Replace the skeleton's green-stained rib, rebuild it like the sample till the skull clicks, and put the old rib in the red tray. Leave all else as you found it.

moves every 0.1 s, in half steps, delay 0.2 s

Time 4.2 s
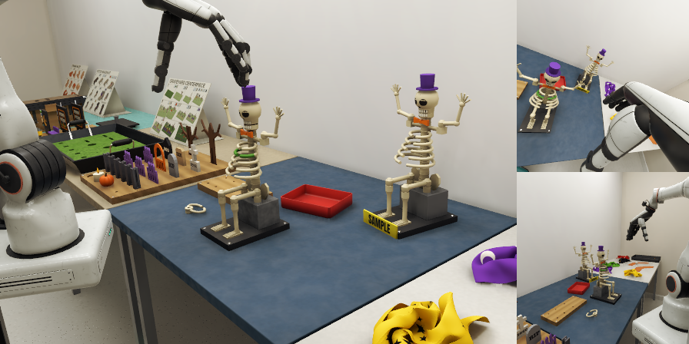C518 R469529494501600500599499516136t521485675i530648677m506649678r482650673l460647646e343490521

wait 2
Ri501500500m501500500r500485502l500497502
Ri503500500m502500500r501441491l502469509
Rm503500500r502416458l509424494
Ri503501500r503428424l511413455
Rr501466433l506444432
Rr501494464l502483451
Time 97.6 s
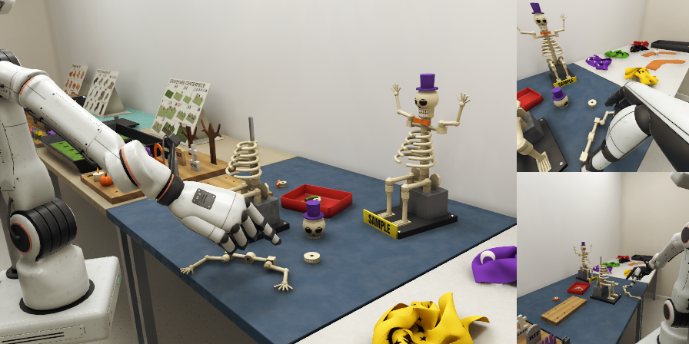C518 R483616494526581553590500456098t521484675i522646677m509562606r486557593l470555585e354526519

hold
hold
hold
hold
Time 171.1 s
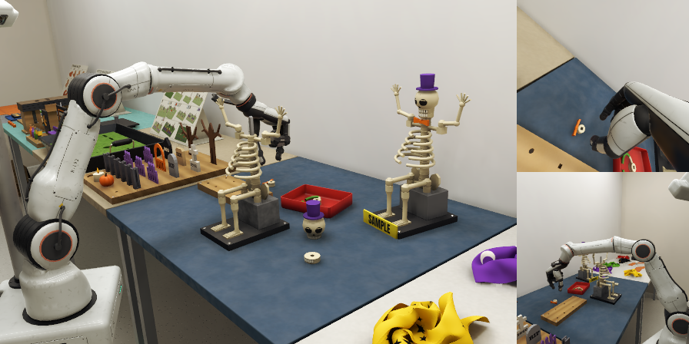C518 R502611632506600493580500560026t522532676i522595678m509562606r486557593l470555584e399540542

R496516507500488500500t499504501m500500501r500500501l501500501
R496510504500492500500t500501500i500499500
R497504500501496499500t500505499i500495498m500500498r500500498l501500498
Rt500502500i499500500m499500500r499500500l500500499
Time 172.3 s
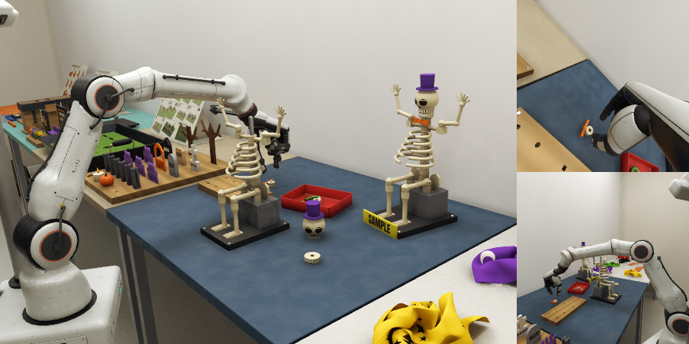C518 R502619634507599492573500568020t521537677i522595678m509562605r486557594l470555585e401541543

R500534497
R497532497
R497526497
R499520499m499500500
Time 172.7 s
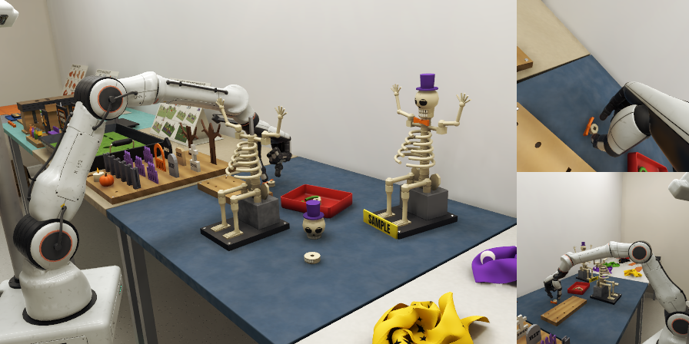C518 R502627634507599492573500568020t521537677i522595678m509562605r486557594l470555585e402542544

R499512499
R499508499
hold
Ri501501500
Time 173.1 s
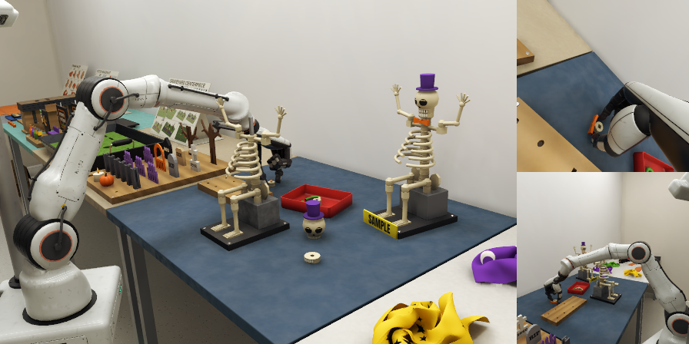C518 R502631634507599493573500568020t521537677i522595678m508562605r486557594l470555585e402543544

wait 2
R497500497501500499500t500506500i500494500
R496498496503500497500t500512500i501489500
Rt500513500i501488500
Rt500504499i499497499
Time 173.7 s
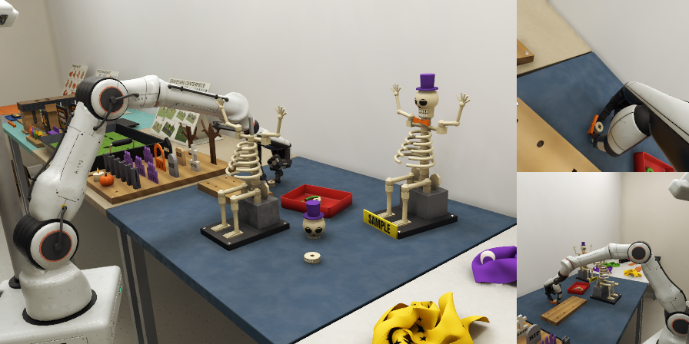C518 R502631634508599493573499568017t521539677i523593678m508562605r486557594l470555585e402542543

Rt501506498i500495498m500500497r500501497l500500497
Rt501509497i500492497m500500495r500500496l501500496
Rm501500495r500500496l501501496
Rm501500495r500500496l501501496
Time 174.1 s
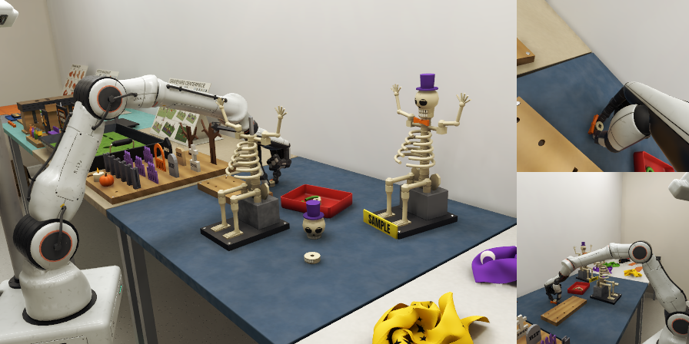C518 R502631634508599494573498568008t521545677i523587678m508562604r486557592l470555583e402542543

Rm501500496r500500496l501501496
Rm500500496r500500496
Rm500500496r500501496l500501497
Rm500500496r500501496l500501497
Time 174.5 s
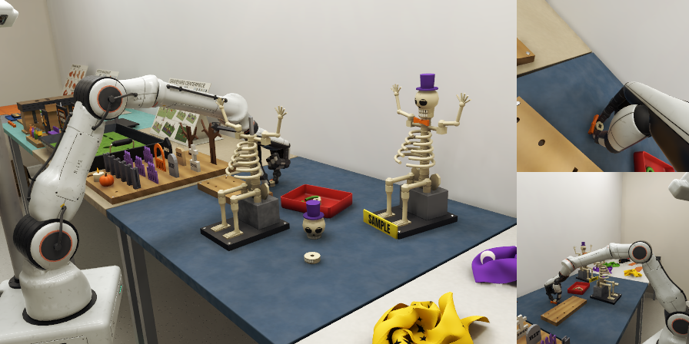C518 R502631634508599494573498568007t521545677i523586678m509562597r486557587l470557578e402542543

Rm500500496r500501496l500501497
R500494497m500500496r499501496l500501497
R500490497m500501496
R499484499
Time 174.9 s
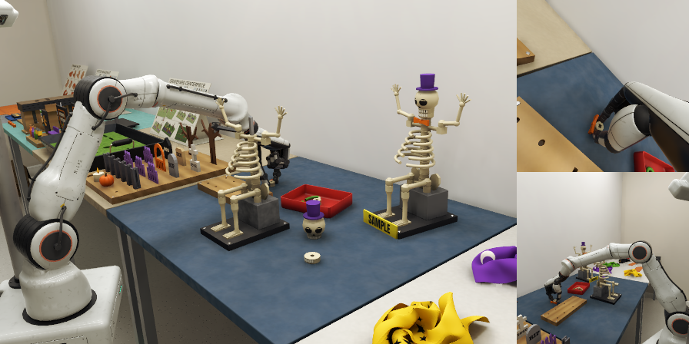C518 R502631634508599494573498568007t521546677i523586678m509562593r486558582l470558574e402542543

R499482499m500501498r500502499l500501499
R499482499
R499484499
R499488499t500509498i501492498r499502499
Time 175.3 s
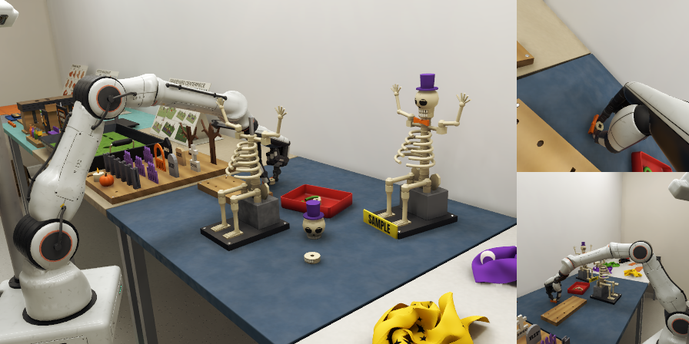C518 R502627634509599494573498568008t521546677i523586678m509564589r486560580l469559572e401542543

hold
hold
hold
R499494499
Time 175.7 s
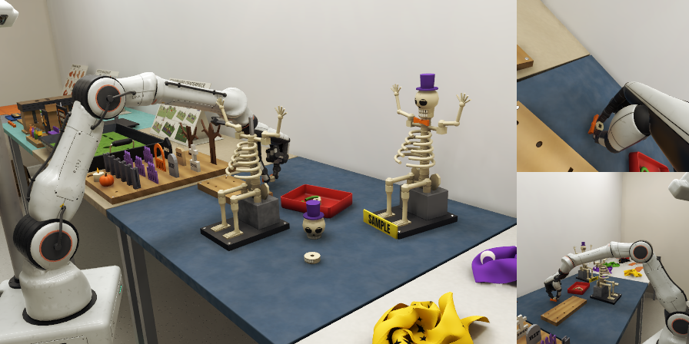C518 R502626634508599494573498568008t520546676i522587678m509564589r485561579l469559572e401541543

R499488499e500492500
R499480499e500482500
R500472497e500474500
R500466497e500466500
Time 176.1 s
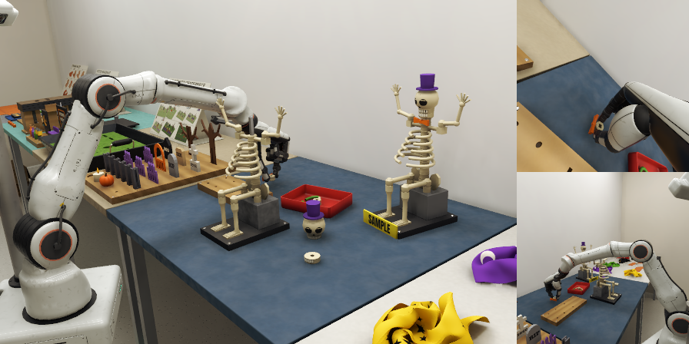C518 R502624634509599494573498568008t520546677i522587678m509564589r485561579l469559572e401540543

R499458499e500460500
R499450499e499456499
R499444499e499456499
R499446499e499456499
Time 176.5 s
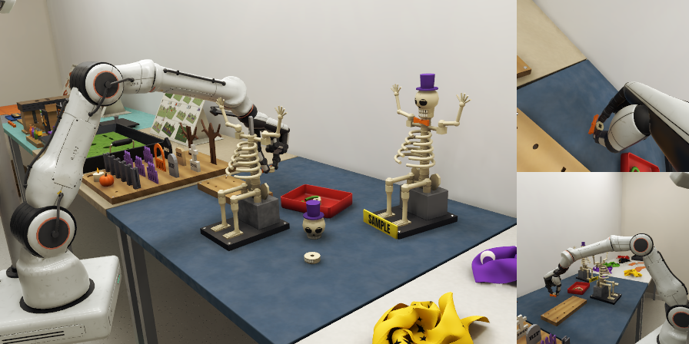C518 R502615634509599494573498568008t520546677i522587678m509564589r485561579l469559572e401531543

R497454497e500458500
R497454497e500458500
R500458497e500460500
R500458497e500460500
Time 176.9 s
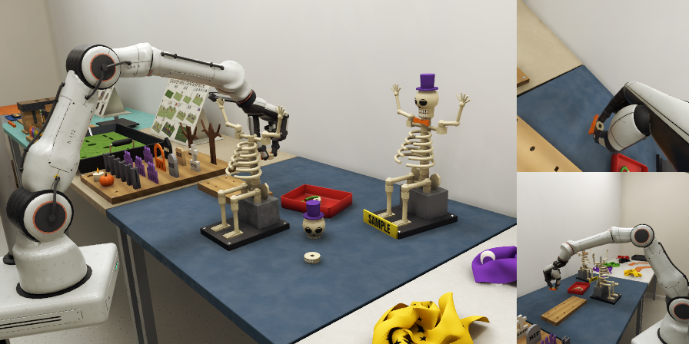C518 R502605634509599494573498568008t520546677i522587678m509564589r485561579l469559572e401521543

R499456499e500458500
R497452497e499456499
R499456499e500458500
R499458499e500460500
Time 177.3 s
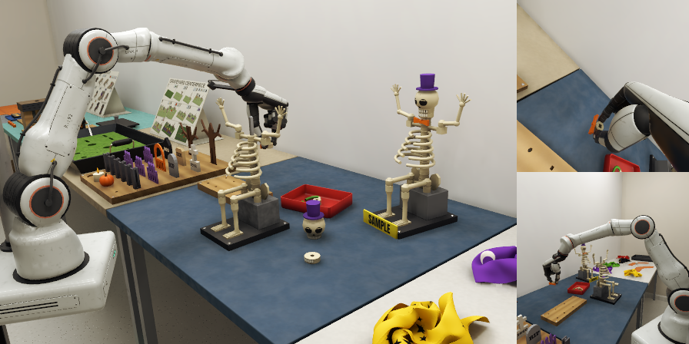C518 R502595634509599494573498568008t520546677i522587678m509564589r485561579l469559572e401512543

R499460499e500460500
R498456496e499458499
R498458496e500458500
R499456499e500458500
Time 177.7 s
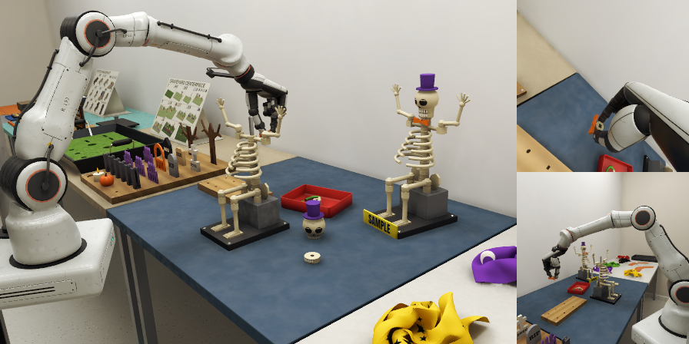C518 R502586634509599494573498568008t520546677i522587678m509564589r485561579l469559572e401503543

R499456499e500458500
R499454499e500458500
R497454497e499458499
R497454497e500458500
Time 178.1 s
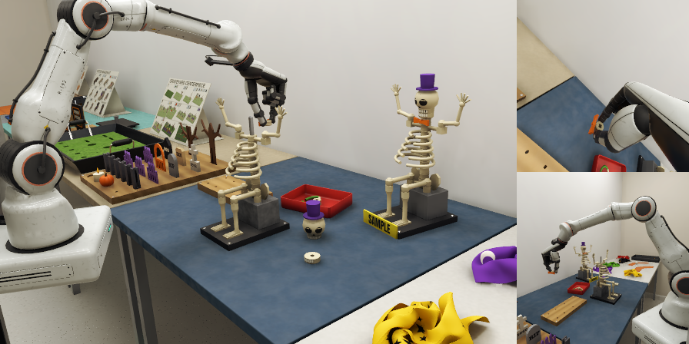C518 R502576634508599494573498568008t520546677i522587678m509564589r485561579l469559572e401494543

R499456499e500460500
R500458497e500460500
R500458497e500460500
R497458497e500460500
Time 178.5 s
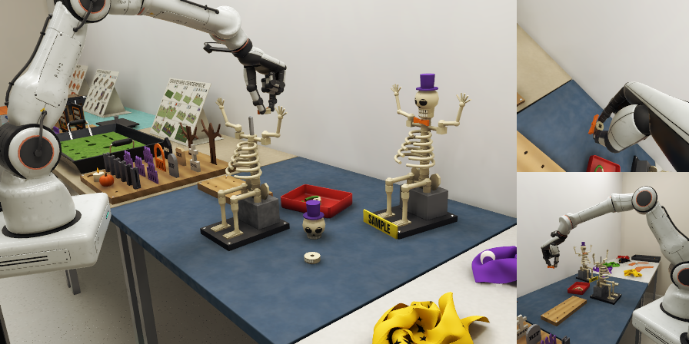C518 R502567634509599494573498568008t520546677i522587678m509564589r485561579l469559572e401484543

R497456497e500458500
R497460497e500458500
R500468497e501460501
R499480499e501474501
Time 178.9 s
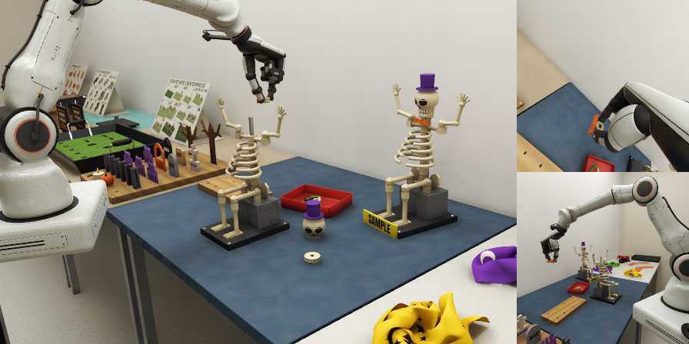C518 R502558634509599494573498568008t520546677i522587678m509564589r485561579l469559572e401475543

R499488499e500488500
hold
hold
R497480483501496499500
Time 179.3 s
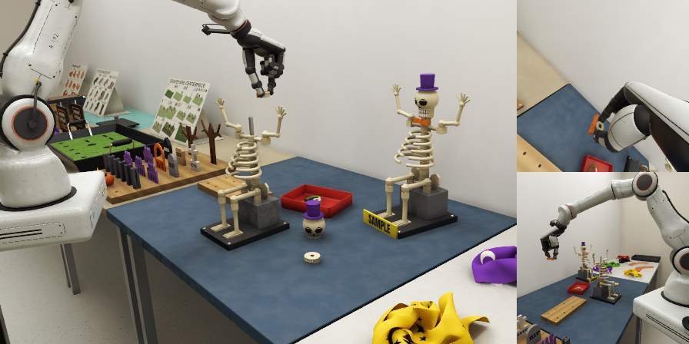C518 R502557634508599494573498568008t520546677i522587678m509564589r485561579l469559572e401471543

R495468468501490499500
R491464451500482500500
R491472439499472501500
R490478434500468503500
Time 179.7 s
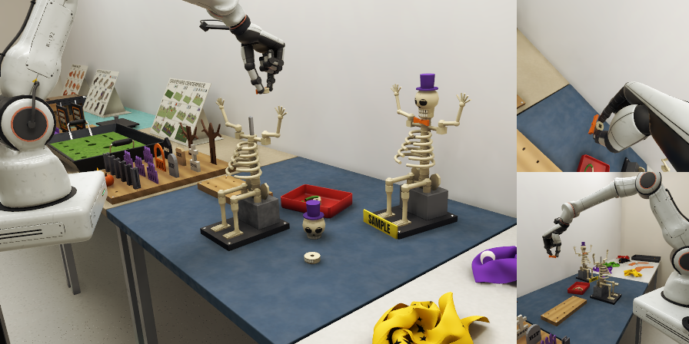C518 R501552628510599495568497574008t520546676i522587678m509564589r485561579l469559572e398468538

R489482432500468503500
R489484432500466503500
R489484432500466503500
R490486431500468503500
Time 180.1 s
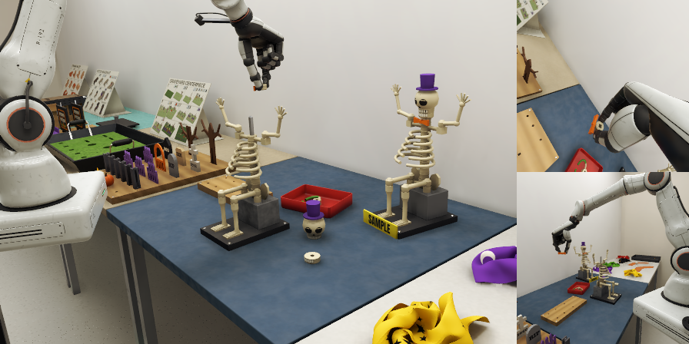C518 R499548614512599497547497588008t520546676i522587678m509564589r485561579l469559572e395465529

R489488430500466503500
R489490430500466503500
R489492430499466504500
R490492431499468504500
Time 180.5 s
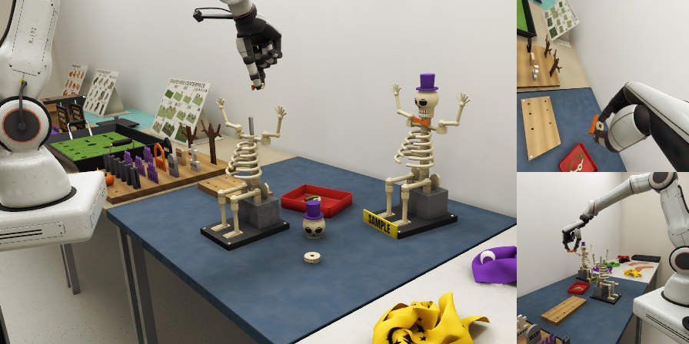C518 R497545600513599501523497597008t520546676i522587678m509564589r485561579l469559572e394463524

R490492431499468504500
R489494430497466503500
R489498430497466503500
R489500430499466504500
